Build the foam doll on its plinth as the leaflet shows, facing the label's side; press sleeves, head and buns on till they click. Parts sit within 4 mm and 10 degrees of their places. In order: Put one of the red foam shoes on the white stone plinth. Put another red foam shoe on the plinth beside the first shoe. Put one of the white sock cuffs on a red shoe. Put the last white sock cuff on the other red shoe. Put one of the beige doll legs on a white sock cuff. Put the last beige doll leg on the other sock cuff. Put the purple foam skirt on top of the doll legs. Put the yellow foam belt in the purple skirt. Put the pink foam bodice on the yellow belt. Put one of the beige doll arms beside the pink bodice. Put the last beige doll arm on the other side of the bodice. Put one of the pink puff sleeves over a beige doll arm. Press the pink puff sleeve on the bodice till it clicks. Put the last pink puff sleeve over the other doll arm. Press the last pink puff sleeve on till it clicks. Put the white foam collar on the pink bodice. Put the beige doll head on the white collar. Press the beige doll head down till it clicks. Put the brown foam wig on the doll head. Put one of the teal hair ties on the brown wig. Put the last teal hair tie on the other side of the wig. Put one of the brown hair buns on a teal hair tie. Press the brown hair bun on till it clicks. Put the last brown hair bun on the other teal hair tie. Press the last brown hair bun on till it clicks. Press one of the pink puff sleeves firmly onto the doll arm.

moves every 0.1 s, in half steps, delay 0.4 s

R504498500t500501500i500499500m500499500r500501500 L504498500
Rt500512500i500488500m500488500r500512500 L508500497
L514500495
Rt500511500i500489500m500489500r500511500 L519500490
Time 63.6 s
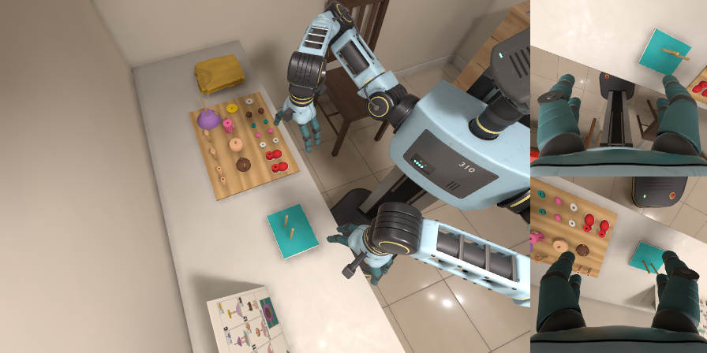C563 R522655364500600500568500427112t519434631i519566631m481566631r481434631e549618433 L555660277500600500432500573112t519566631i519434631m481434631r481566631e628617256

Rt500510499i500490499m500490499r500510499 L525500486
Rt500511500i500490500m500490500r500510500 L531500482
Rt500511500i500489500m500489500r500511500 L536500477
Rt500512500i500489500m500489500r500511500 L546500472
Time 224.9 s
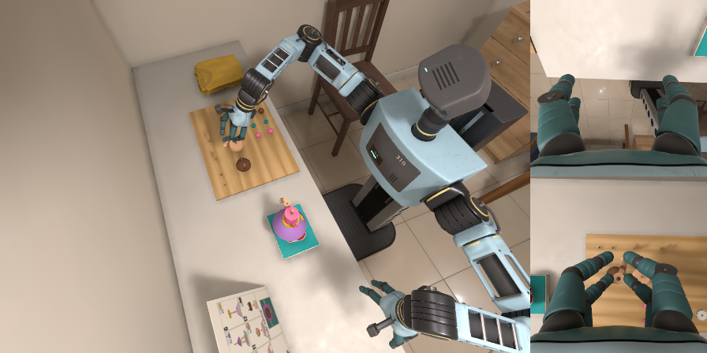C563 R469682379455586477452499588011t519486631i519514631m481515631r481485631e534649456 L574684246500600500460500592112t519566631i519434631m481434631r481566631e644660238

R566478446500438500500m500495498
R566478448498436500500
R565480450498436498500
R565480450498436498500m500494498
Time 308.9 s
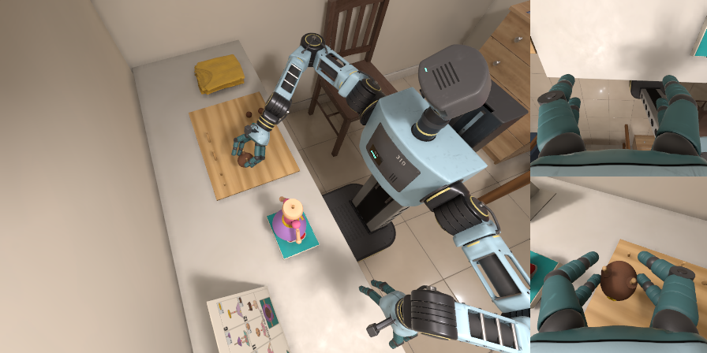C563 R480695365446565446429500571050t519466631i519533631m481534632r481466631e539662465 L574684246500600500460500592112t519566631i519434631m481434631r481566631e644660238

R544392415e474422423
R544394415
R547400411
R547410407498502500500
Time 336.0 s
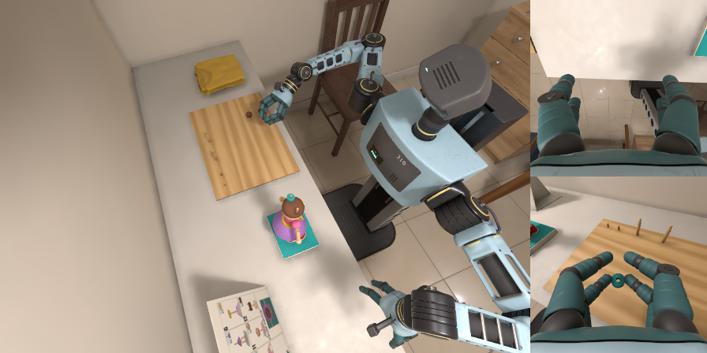C563 R499698411442547434425500566013t519485630i519514630m481516630r481482631e600672481 L574684246500600500460500592112t519566631i519434631m481434631r481566631e643660238

R513418380498462502500
R513418378498462502500
R513418378498464502500
R513416378498464500500
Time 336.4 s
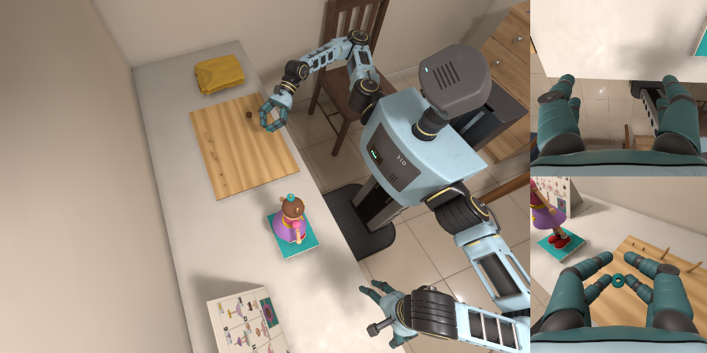C563 R501685391457548423413500549013t519485630i519514630m481516630r481482631e582671482 L574684246500600500460500592112t519566631i519434631m481434631r481566631e643660238

R513416380498464500500
R513418380498462500500
R513418378498462502500
R513418378498464502500e383468401
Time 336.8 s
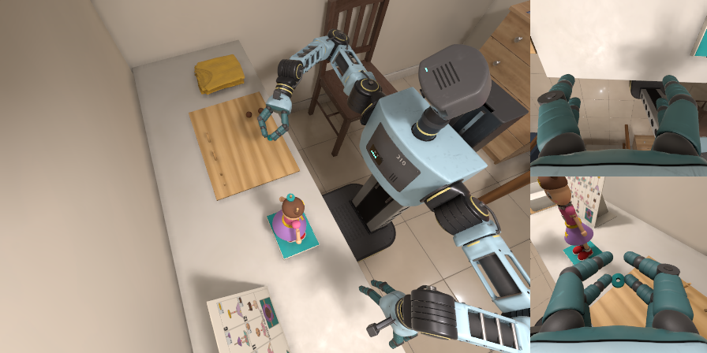C563 R503671370475548416404500528013t519485630i519514630m481516630r481482631e560668478 L574684246500600500460500592112t519566631i519434631m481434631r481566631e643660238

R515422378498466502500e397460393
R519426379498468500500
R524438377498472500500
R530450377498476502500
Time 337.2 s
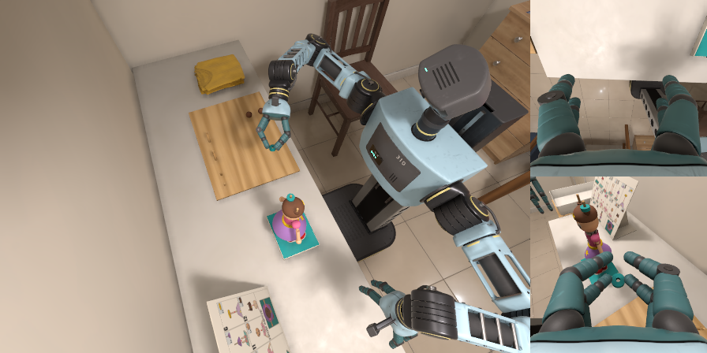C563 R505658350494548412400500508013t519485630i519514630m481516630r481482631e538664464 L574684246500600500460500592112t519566631i519434631m481434631r481566631e644660238

R536466377498484502500
R539478379498490502500
R543490381498494500500e475468405
R545500385t500498501i500502501m500501501r500502501
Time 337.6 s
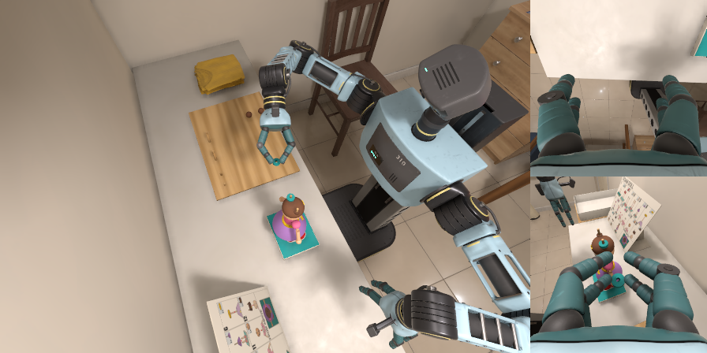C563 R509648330508548412400501491013t519485630i519514630m481516630r481482631e525658446 L574684246500600500460500592112t519566631i519434631m481434631r481566631e644660238

R547506389
R545508395m500501501
R538506413r500502500
R528504437
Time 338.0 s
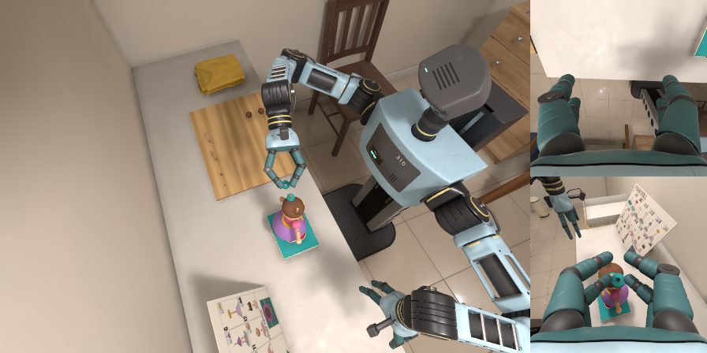C563 R515647311512548413401501487014t519485631i519515630m481516631r481482631e520652430 L574684246500600500460500592112t519566631i519434631m481434631r481566631e644660238

R517502464m500498500r500502499
hold
Rr500502499
hold
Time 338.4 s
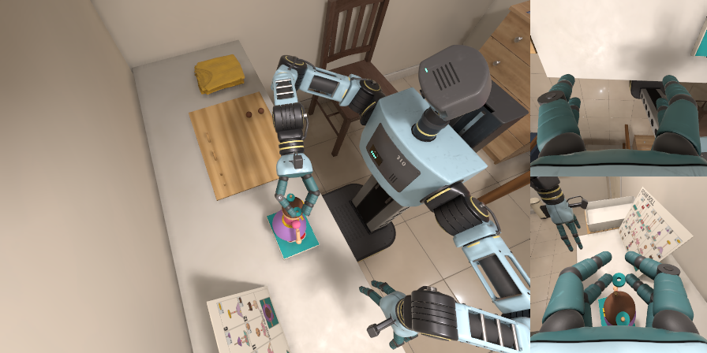C563 R521648298512548413401501487016t519484631i519516631m481518631r481483632e519649417 L574684246500600500460500592112t519566631i519434631m481434631r481566631e644660238

Rm500497500r500502499
hold
Rm500497499
hold
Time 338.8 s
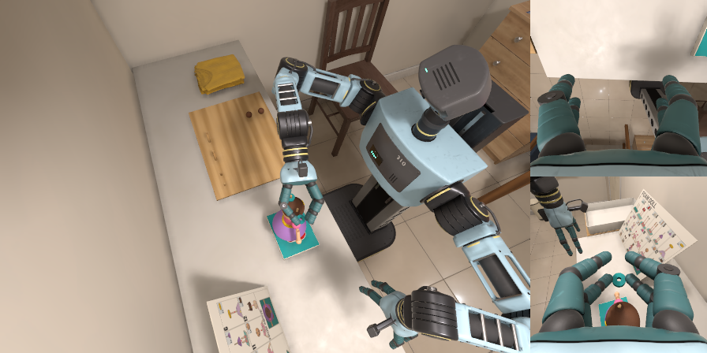C563 R522648296511547413401500488016t519484631i519516631m481518632r481484631e519649416 L574684246500600500460500592112t519566631i519434631m481434631r481566631e644660238

hold
R500498504
Rm500497499r500503499
hold
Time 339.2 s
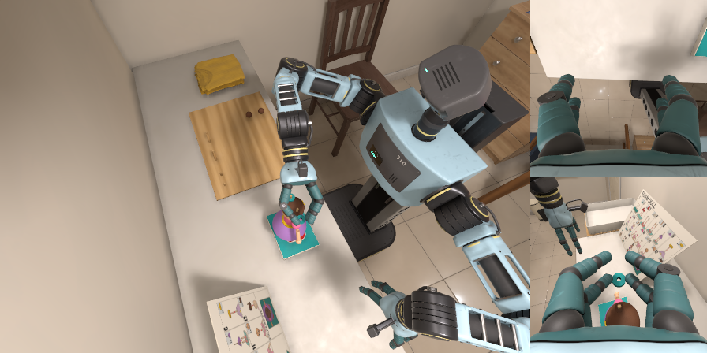C563 R522648296511547412401500488016t519484631i519516631m481517632r481483631e519649416 L574684246500600500460500592112t519566631i519434631m481434631r481566631e644660238

hold
R502500504m500497498
hold
hold
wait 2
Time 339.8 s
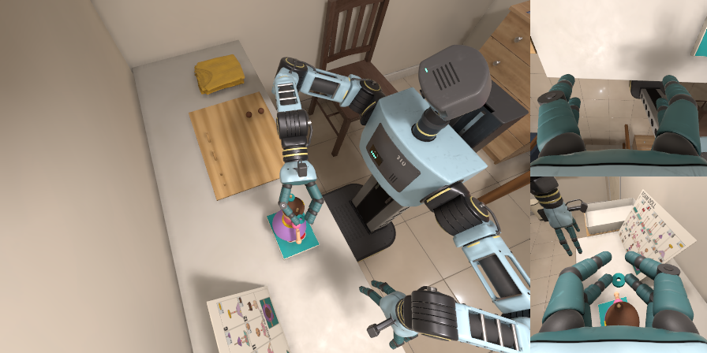C563 R521648296511547412401500488016t519484631i519516631m481517631r481483631e519649416 L574684246500600500460500592112t519566631i519434631m481434631r481566631e644660238

R499502522500500502500
R497504538m500497500r500504499
R497506550
R495506550
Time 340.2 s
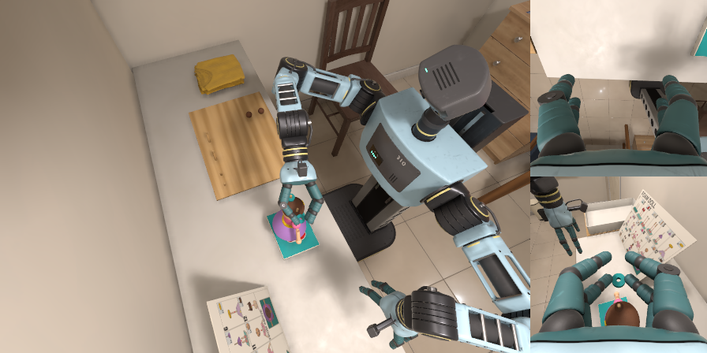C563 R522648296511547412401500488016t519484631i519516631m481516630r481483631e519649416 L574684246500600500460500592112t519566631i519434631m481434631r481566631e644660238

R497510538
R499514522
R502518510
R502522504
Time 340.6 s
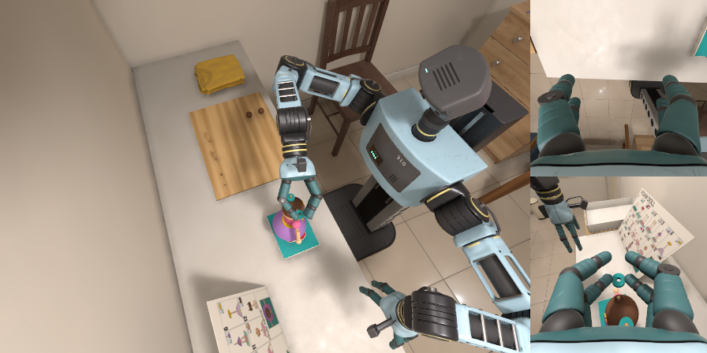C563 R521649301510547412401500488016t519484631i519516631m481517631r481484631e519650422 L574684246500600500460500592112t519566631i519434631m481434631r481566631e644660238

R502522502
R500522502
R502520502
R502518502e500504506
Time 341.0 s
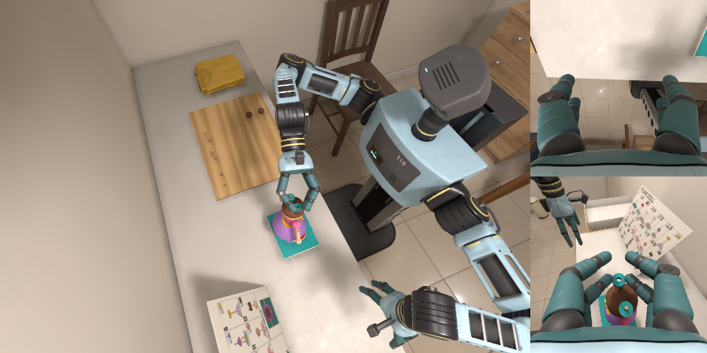C563 R521651304510547412401500488016t519484631i519516631m481517631r481484631e519652424 L574684246500600500460500592112t519566631i519434631m481434631r481566631e644660238

Rm500496499e502498506
hold
R500500504
hold
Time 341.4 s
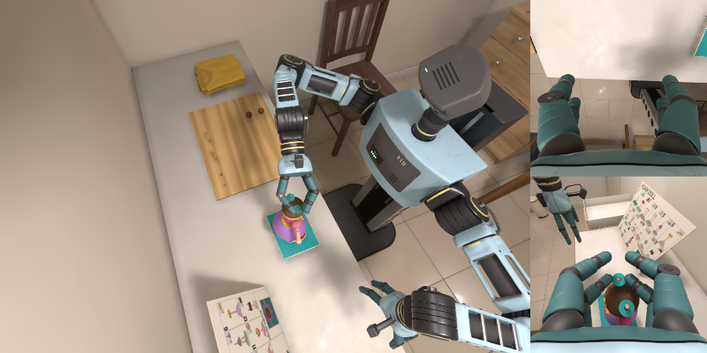C563 R521655304511547412401500488016t519484631i519516631m481517631r481484631e519653425 L574684246500600500460500592112t519566631i519434631m481434631r481566631e644660238

hold
hold
hold
hold
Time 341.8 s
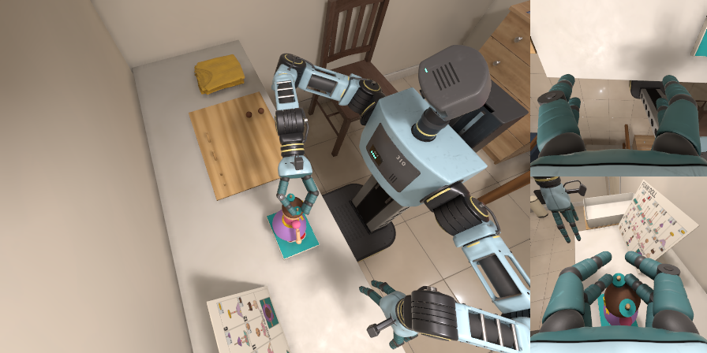C563 R521656304511547412401500488016t519484631i519516631m481516631r481484631e519653425 L574684246500600500460500592112t519566631i519434631m481434631r481566631e644660238

hold
hold
Rt500494500i500506500m500502499r500498499
Rt500492500i500508500m500506499r500494499
Rm500507499r500493499
Rm500506500r500494500
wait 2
R502496502
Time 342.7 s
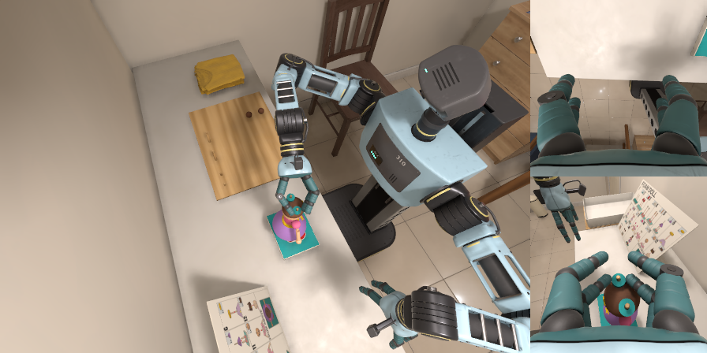C563 R520656304511547412401500488029t519477631i519522631m481520630r481480630e519653425 L574684246500600500460500592112t519566631i519434631m481434631r481566631e644660238

R502480502
R500462508
R491446530
R480440559
R465454591
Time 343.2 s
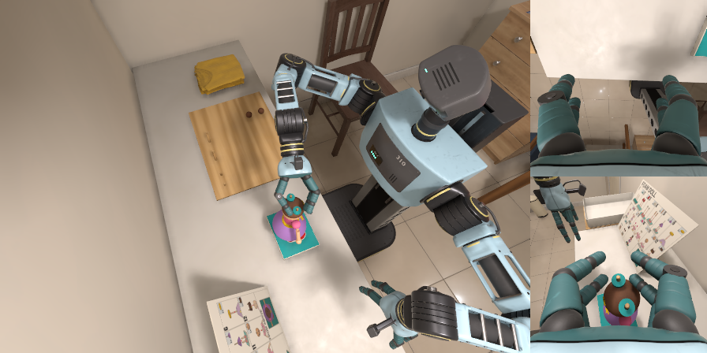C563 R520656304511547413401500488032t519476631i519524631m481524631r481476631e519653425 L574684246500600500460500592112t519566631i519434631m481434631r481566631e644660238

R455476617
R450496629500500500500
R448508635502502500500
R452520635504506500500e539530597
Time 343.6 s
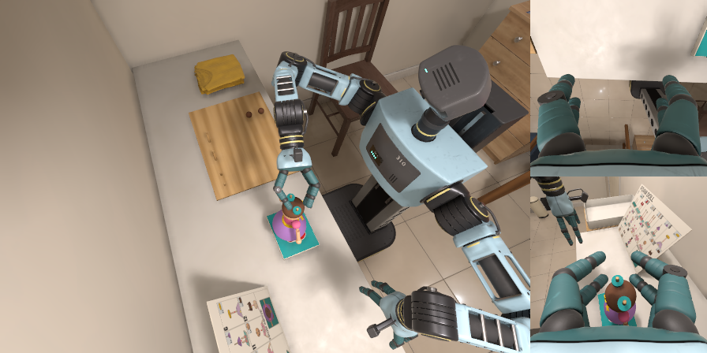C563 R519648309510547413401500488032t519476631i519524631m481524631r481476631e520652429 L574684246500600500460500592112t519566631i519434631m481434631r481566631e644660238

R456532633508512500500i500501500m500501500r500499500
R460544631510518500500
R464556627514524500500t500499499m500502500
R466566623516528498500t500499500
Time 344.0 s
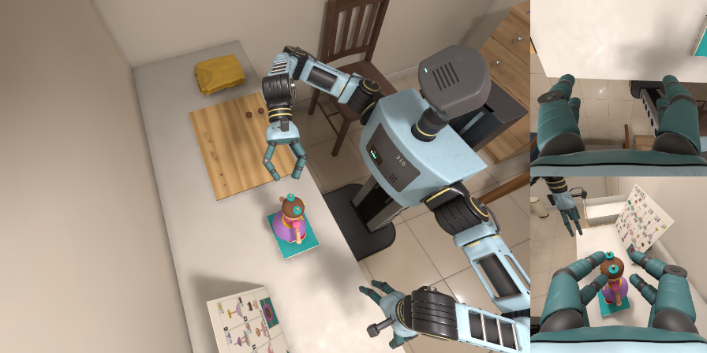C563 R510647329509547412401500489032t519476631i519524631m481524631r481476631e524657444 L574684246500600500460500592112t519566631i519434631m481434631r481566631e644660238

R469570621518530499500i500501500r500499500
R469574619518530499500
R471574619518532499500t500499500i500501500m500501500r500498500
R471574619518532497500i500501500
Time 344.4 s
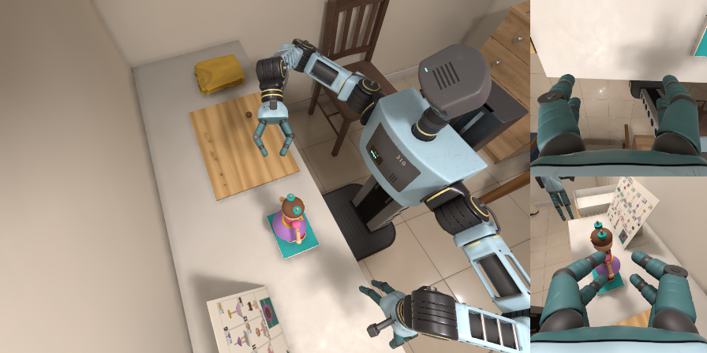C563 R503655351499552415400499501034t519475631i519525631m481525631r481475631e534662459 L574684246500600500460500592112t519566631i519434631m481434631r481566631e644660238

R471574619518532497500t500499500i500501500
R469574617518532495500
R469574617518532495500t500499500i500501500m500501500
R469574617518532495500e567512532
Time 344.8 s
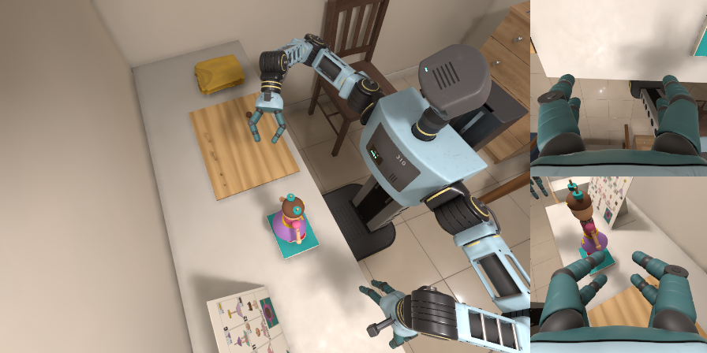C563 R498665368487558420401500516035t519474631i519526631m481526631r481474631e546666471 L574684246500600500460500592112t519566631i519434631m481434631r481566631e644660238

R469574619518532495500t500499500i500501500m500501500r500499500e563512526
R469574619516532492500i500501500e557512520
R467572619516532492500t500499500i500502500m500501500r500498500
R467572619516532492500i500501500
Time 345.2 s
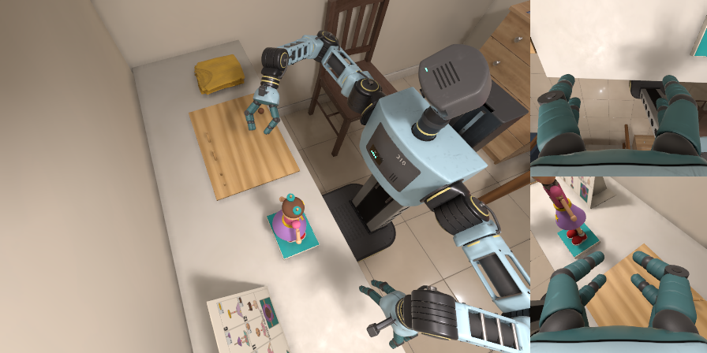C563 R492677387475566429406500533037t519473631i519526631m481526631r481473631e559668477 L574684246500600500460500592112t519566631i519434631m481434631r481566631e644660238

R467572619516534492500t500499500i500501500m500502500
R467574619514534490500i500501500
R467574617514532490500t500499500
R469576613512528490500
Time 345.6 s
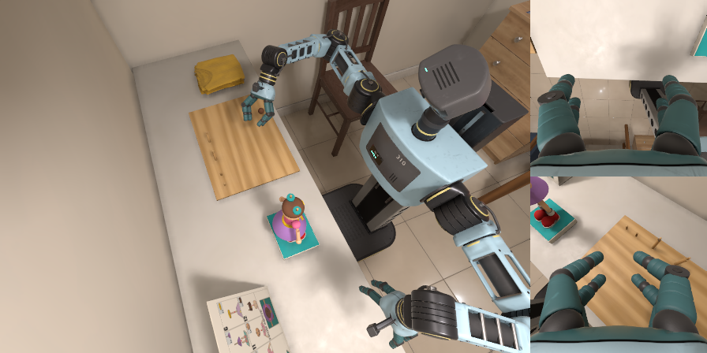C563 R487689406466572440413500549039t519472631i519528631m481527631r481472631e568669480 L574684246500600500460500592112t519566631i519434631m481434631r481566631e643660238

R471578607510524492500e510502502
R475580597508520494500
R478580585506514496500
R484568568
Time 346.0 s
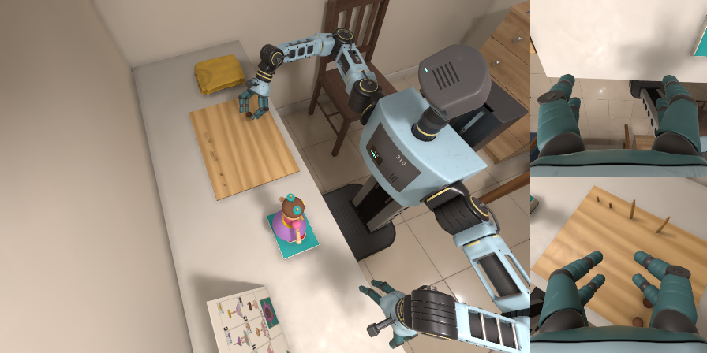C563 R480703427460579453424500565041t519471631i519528631m481529631r481472631e573668481 L574684246500600500460500592112t519566631i519434631m481434631r481566631e643660238

R489552548
R495532528
R498516514502502500500
hold
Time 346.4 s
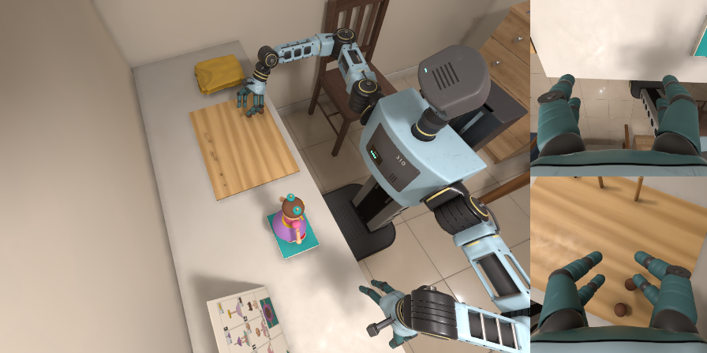C563 R477714440459581459430500571041t519471631i519529631m481529631r481472631e574669481 L574684246500600500460500592112t519566631i519434631m481434631r481566631e643660238

hold
hold
hold
hold
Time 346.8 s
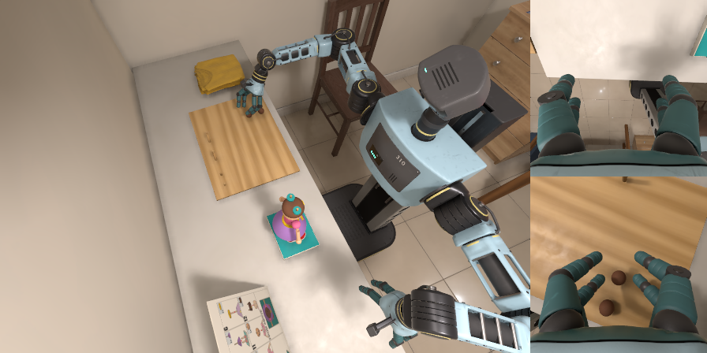C563 R475720445459582460430500572041t519471631i519529631m481529631r481472631e573669481 L574684246500600500460500592112t519566631i519434631m481434631r481566631e643660238

R504498498
R504498496
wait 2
R502498498
hold
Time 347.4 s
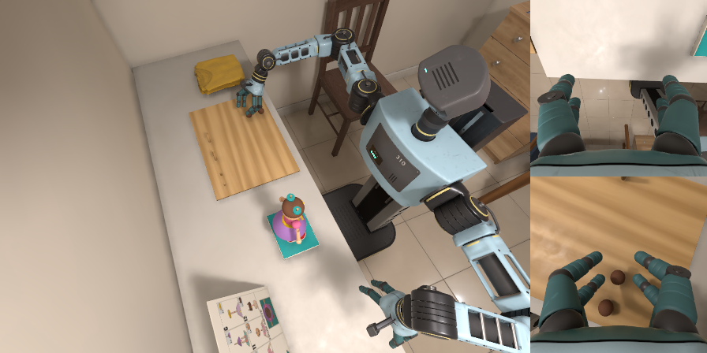C563 R475720445459582460431500572041t519471631i519529631m481529631r481472631e573669481 L574684246500600500460500592112t519566631i519434631m481434631r481566631e643660238

hold
hold
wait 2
R502510502
R500520502
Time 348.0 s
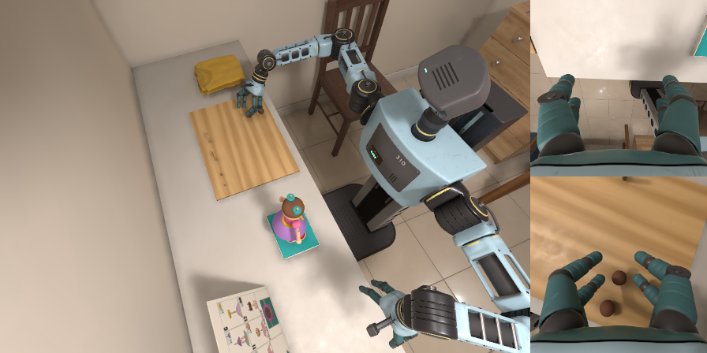C563 R476720444458582460431500572041t519471631i519529631m481529631r481472631e573669481 L574684246500600500460500592112t519566631i519434631m481434631r481566631e643660238

R500530502
R502534500
R502532500
R502528500
R502518500
hold
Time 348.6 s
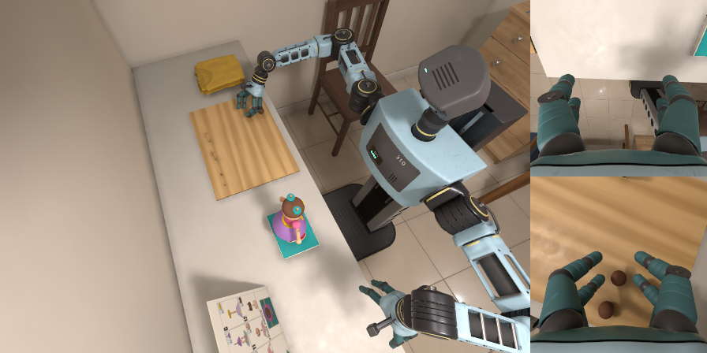C563 R475723445459582460431500572041t519471631i519529631m481529631r481472631e573669481 L574684246500600500460500592112t519566631i519434631m481434631r481566631e643660238

hold
Rt500506500i500494500m500495500r500505500
Rt500502500i500497500m500498500r500502500
Rt500509498i500487497m500487497r500513497
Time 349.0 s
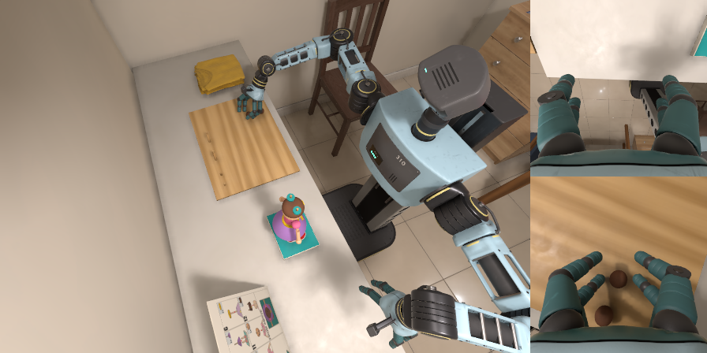C563 R475727445459582460431500572041t519471631i519529631m481529631r481472631e572669481 L574684246500600500460500592112t519566631i519434631m481434631r481566631e643660238

Rt500505500i500495500m500496500r500504500
Rm500496501r500504501
Rt500503501i500498502m500501502r500498502
Rt500504499i500493499m500493499r500507499
